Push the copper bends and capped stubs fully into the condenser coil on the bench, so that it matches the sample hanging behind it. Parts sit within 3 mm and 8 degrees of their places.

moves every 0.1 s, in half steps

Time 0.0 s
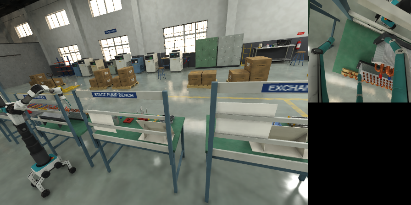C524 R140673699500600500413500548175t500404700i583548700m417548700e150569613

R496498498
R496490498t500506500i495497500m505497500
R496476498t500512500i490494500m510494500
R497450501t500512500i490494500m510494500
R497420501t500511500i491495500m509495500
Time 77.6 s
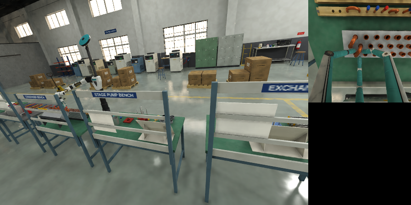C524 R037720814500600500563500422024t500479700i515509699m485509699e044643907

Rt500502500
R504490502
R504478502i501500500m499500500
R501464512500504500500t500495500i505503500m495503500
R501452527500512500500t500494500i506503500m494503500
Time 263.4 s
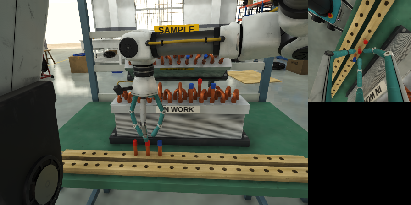C521 R493582391500600500508500600030t500479699i518511699m481511700e571500344

R498504499
R498500499
hold
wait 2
R498510499
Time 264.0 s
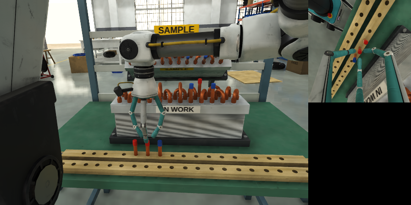C521 R493583391500600500508500600030t500479699i518511699m481511700e571501344

R497522500
R496528499
R497526500
R498518499
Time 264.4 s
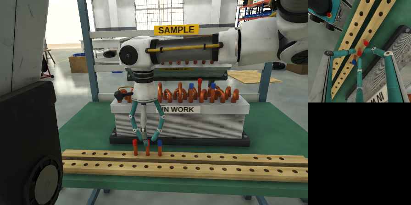C521 R493586391500600500508500600030t500479699i518511699m481511700e570502344

R498510499
R498504499
hold
hold
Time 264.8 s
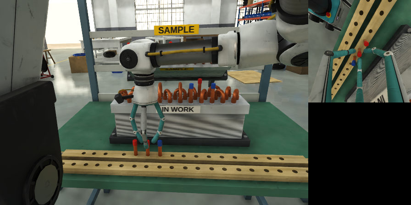C521 R493588391500600500508500600030t500479699i518511699m481511700e570503343

Rt500502500i498499500m502498500
Rt500504500i496498500m504497500
Rt500504500m504497500
Rt500504500i496498500m505498500
Rt500504500i496497500m505498500
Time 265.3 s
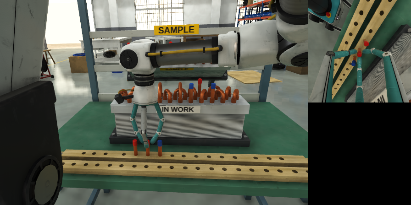C521 R493588391500600500508500600020t500483699i514509699m486508700e570503343

Rt500504500m505498500
Rt500504500i496497500m504497500
Rt500504500i496498500m504497500
Rt500501499i498499499m503498499
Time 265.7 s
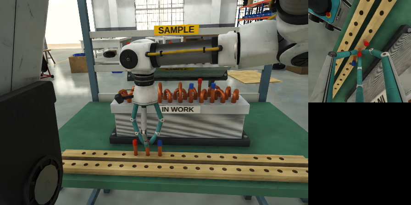C521 R493588391500600500508500600012t500487700i511507700m490506700e570503343

Rt500505498i493496497m508496497
R497496497t500507497i491495496m510495495
R497486497i492495497m509495496
R497472497t500506498
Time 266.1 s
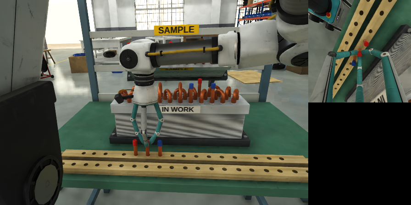C521 R493588391500600500508500600011t500488699i511506699m491506699e570503343

R498446499m508495497
R498424499
R500396500e518454516
R500378503e520444520
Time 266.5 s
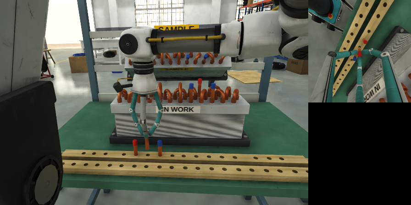C521 R493578391500600500508500600011t500488699i511506699m491506699e571499344

R503366508
R505364515
R509366526
R512368535
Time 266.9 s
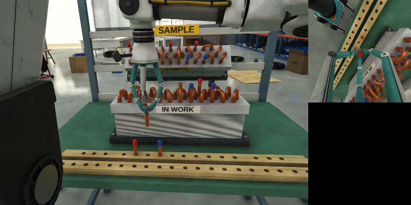C521 R494556393500600501508499600011t500488699i511506699m491506699e574489349

R517372544
R523376552
R532392570
R540410585e495446524
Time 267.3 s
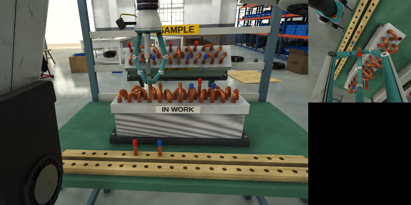C521 R498536402500600500508500600011t500488699i511506699m491506699e574479353

R549440601e492456522
R557462611e486468522
R560480616e480478523
R560492616e476482524
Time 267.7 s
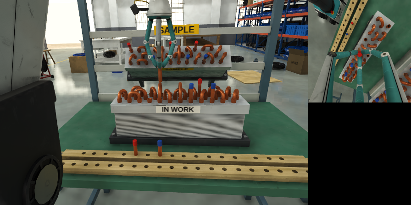C521 R507528420500600499508501600011t500488699i511506699m491506699e571473357

R552512601
R542532582
R526554552
R513568527
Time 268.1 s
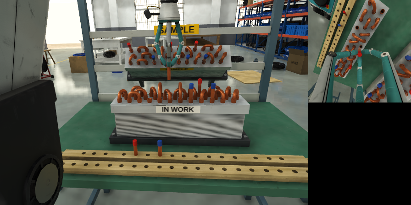C521 R514532435499600499508501600011t500488699i511506699m491506699e567473361

R503564508
R500550500
R498528496
R497514497
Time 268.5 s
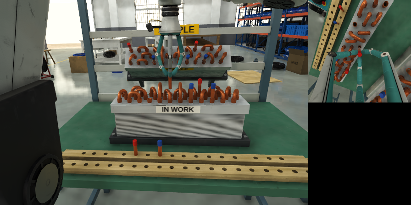C521 R515542436500600500508500600011t500488699i511506699m491506699e566477360

R497504497i491496497
hold
hold
hold
hold
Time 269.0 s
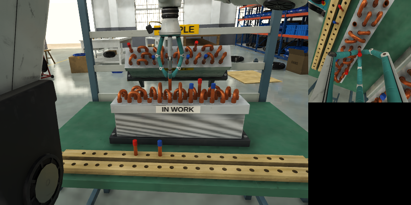C521 R515543436500600500508500600011t500488699i511506699m491506699e566478360

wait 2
R498502499
R498508499
R498514499
R498514499
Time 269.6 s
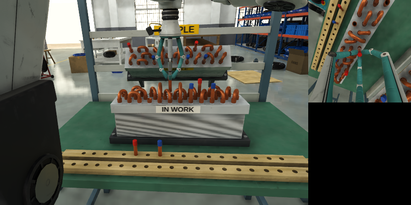C521 R515544436500600500508500600011t500488699i511506699m491506699e566478360

R497512500
R497512500
R497512497t500505499i491494497
R497512497
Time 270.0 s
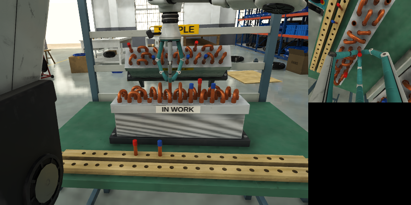C521 R515547437500600500508500600011t500487699i511506699m491505699e566479360

R497508497
R498506499
hold
hold
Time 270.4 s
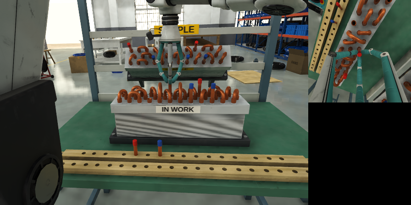C521 R515548437500600500508500600011t500487699i511505699m491505699e565480360

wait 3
Rt500503499i496498498m504498499
Rt500499500i500500501m500500501
Ri501500500m499500500
Rt500498500i501501500m499501500
Rt500498500i502501499m498501499
Rt500497500i502501500m498502500
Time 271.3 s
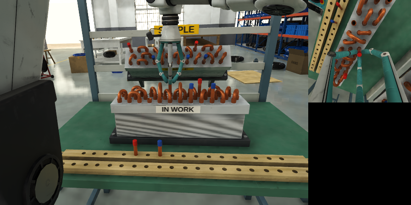C521 R515548437500600500508500600015t500485699i512507699m489506700e565480360

Rt500496500i504503500m495503500
Rm495503500
hold
hold
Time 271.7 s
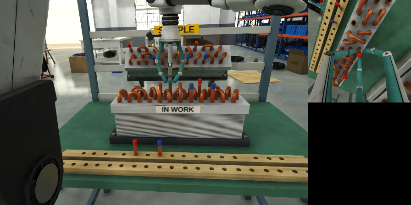C521 R515548437500600500508500600025t500481699i516509699m483510700e565480360

R497490497
R497478497
R493462483t500498500i502501500m498501500
R487448460
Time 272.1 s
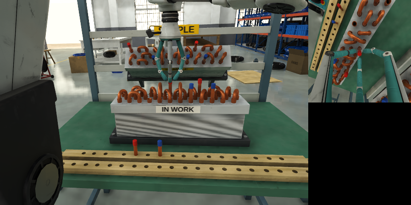C521 R515545436500600500508500600028t500480699i517510699m482510700e566479360

R478450428t500498500i502501500e538486475
R469466399e547492464
R463490378
R461510368
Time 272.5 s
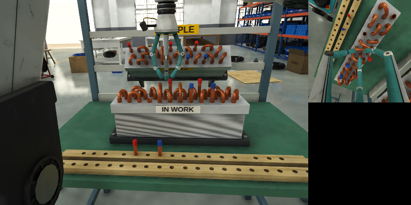C521 R510540420500600501508499600030t500478699i519511699m481511700e573478355

R463530372
R466554380
R470580397
R477602414
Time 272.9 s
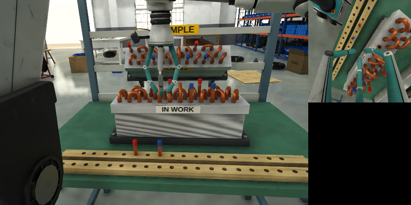C521 R506550401500600501508499600030t500478699i519511699m481511700e578483347

R481616430
R486624443e507550461
R490622454
R492616467
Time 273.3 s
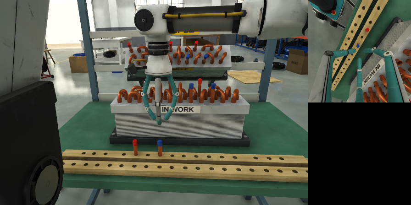C521 R504567393500600500508500600030t500478699i519511699m481511700e579492341

R496598478
R496574489
R497544495
R497522497
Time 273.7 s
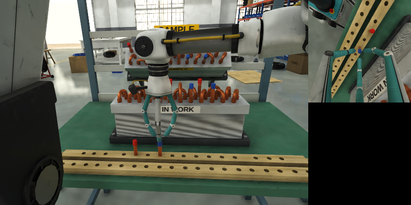C521 R503582390500600500508500600030t500478699i519511699m481511700e578498338

R497508497
hold
R498500499
hold
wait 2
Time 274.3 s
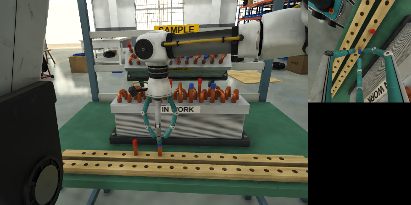C521 R503583390500600500508500600030t500478699i519511699m481511700e578499338

R498510499
R498520499
R497528497
R496526499
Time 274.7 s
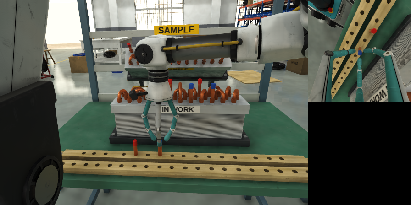C521 R503586390500600500508500600030t500478699i519511699m481511700e577500338

R496518499
hold
hold
R498500499
Rt500503500i498499500m503499500
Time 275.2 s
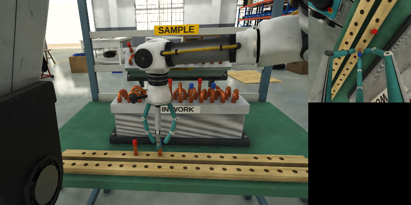C521 R503588390500600500508500600030t500478699i519511699m481511700e576501337

Rt500505500i496498500m504498500
Rt500505500i496498500m504497500
Rt500505500i496498500m504497500
Rt500505500i496498500m504497500
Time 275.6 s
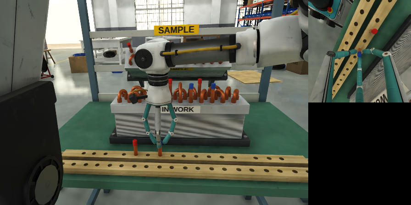C521 R503588390500600500508500600019t500484699i514508699m486508700e576501337

Rt500505500i496497500m505498500
Rt500505500i496497500m505498500
Rt500501500i496497500m501500500
Rt500503499i495497498m505497498
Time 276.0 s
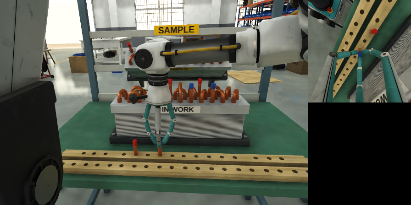C521 R503588390500600500508500600012t500488700i512507700m489507700e576501337

Rt500507497i491495496m509494496
R498496499
R498484499
R498468499
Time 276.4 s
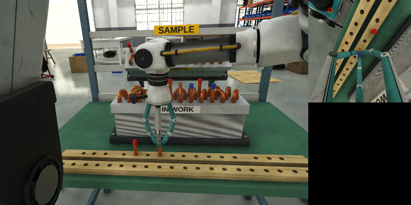C521 R503588390500600500508500600011t500489699i511506699m489506699e576501337

R498442499
R498418499e518464507
R497390500e519452514
R496370505e518444519
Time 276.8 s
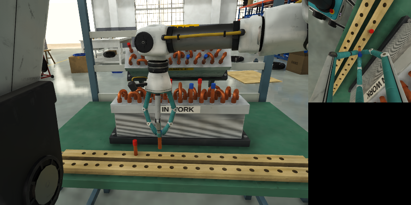C521 R503577390500600500508500600011t500489699i511506699m489506699e579496339

R495360512e513442525
R493358520e505442531
R491360532e497440540
R487362542
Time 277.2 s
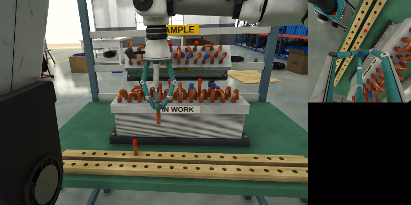C521 R503554393500600501508499600011t500489699i511506699m489506699e580487344

R484368555
R482376566
R475396587e459436562
R470422601e451432566
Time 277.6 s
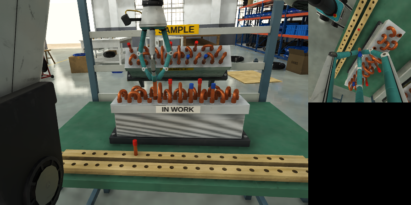C521 R500534404500600500508500600011t500489699i511506699m489506699e574478353

R467464604e445452561
R470504593e445484548
R479544564e462514525
R488566535
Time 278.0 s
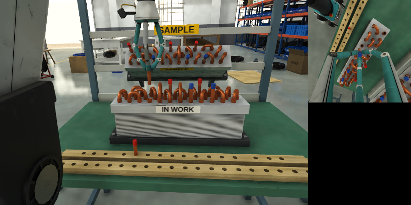C521 R495532420500600499508501600011t500489699i511506699m489506699e565472362

R495566512
R497554500t500505498m510496496
R497530497
R497516497
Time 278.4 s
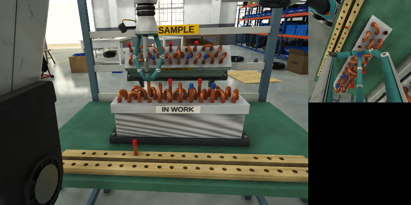C521 R495542421500600500508500600011t500489699i511506699m490506699e564477362

hold
hold
Rm508495497
hold
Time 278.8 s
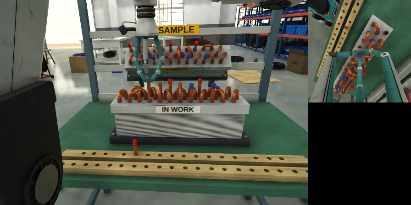C521 R495542421500600500508500600011t500489699i511506699m490506699e564477362

hold
hold
hold
R498504499
R497510500
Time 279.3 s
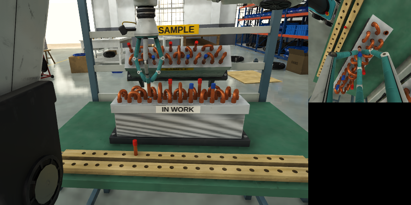C521 R495543421500600500508500600011t500489699i511506699m490506699e564477362

R497514500
R496514499
R497514497
R497514497
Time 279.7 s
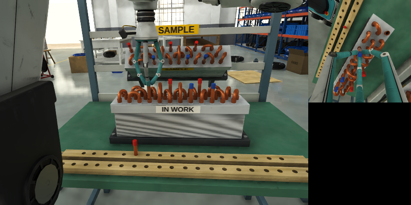C521 R495545422500600500508500600011t500489699i511506699m490506699e564479361

R498512499
R498512499
R498508499
R497506497
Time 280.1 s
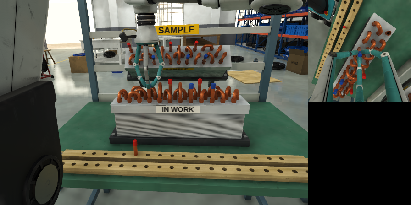C521 R495548422500600500508500600011t500489699i511506699m490506699e564480361

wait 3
Rt500504499i493496497m506497498
Rt500501499i498499499m502499499
Rt500499500i501500500m499500500
Rt500499500i501501500m499501500
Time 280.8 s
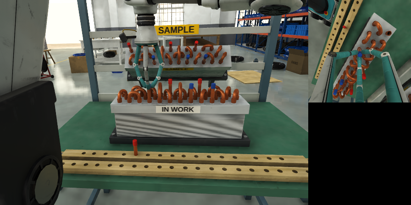C521 R495548422500600500508500600013t500488699i512507699m488506699e563480361

Rt500498500i502501500m499501500
Rt500498500i502501500m498501500
Rt500495500i504502500m496503500
hold
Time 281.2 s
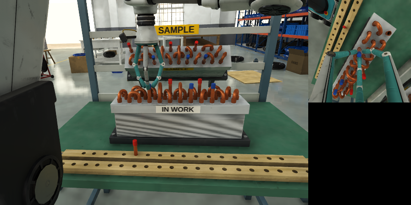C521 R495548422500600500508500600021t500483699i515508699m485508699e563480361

Rt500496500m497502500
Ri501501500
R498496499
R498486499
R497472495t500498501i502501500m498501500
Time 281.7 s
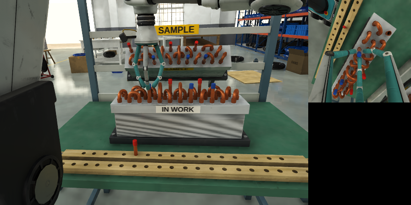C521 R495548422500600500508500600025t500481699i517510699m483510699e564480361

R490456478
R479450458
R465472427t500499500
R457504407e515510486
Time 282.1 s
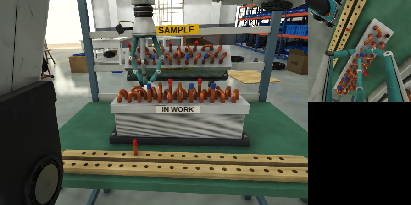C521 R492541416500600500508500600029t500479700i518511700m482511699e565478361

R455546400
R460576406
R466598420
R473610434
